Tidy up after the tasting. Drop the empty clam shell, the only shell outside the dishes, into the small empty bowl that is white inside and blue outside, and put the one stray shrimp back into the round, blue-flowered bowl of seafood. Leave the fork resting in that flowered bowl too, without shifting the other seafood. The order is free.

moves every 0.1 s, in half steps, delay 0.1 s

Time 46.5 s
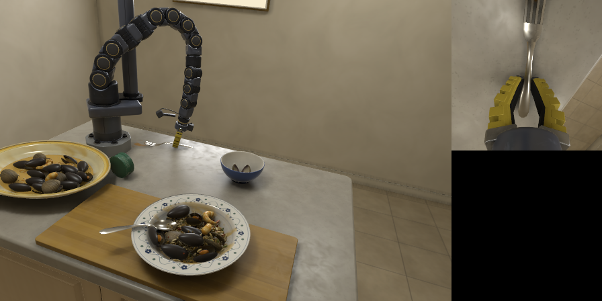C527 R460637529474597499497500600010e473540537

hold
hold
hold
hold
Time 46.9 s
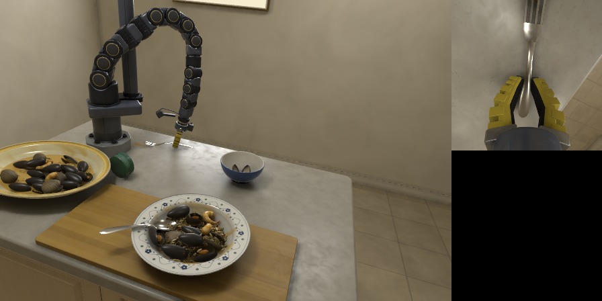C527 R460637529474597499497500600010e473540537

hold
hold
hold
hold
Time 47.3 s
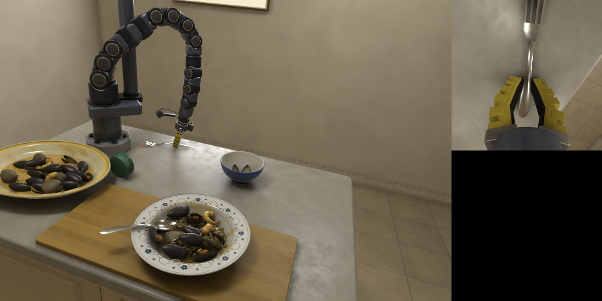C527 R460637529474597499497500600010e473540537

hold
hold
hold
hold
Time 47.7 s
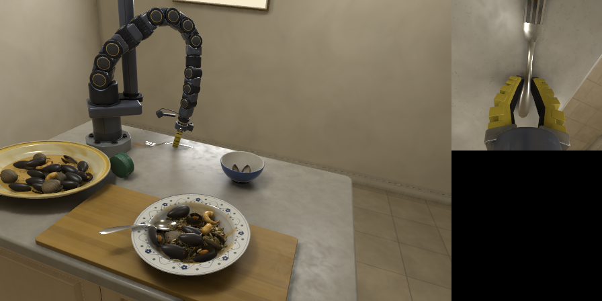C527 R460637529474597499497500600010e473540537

hold
hold
hold
hold
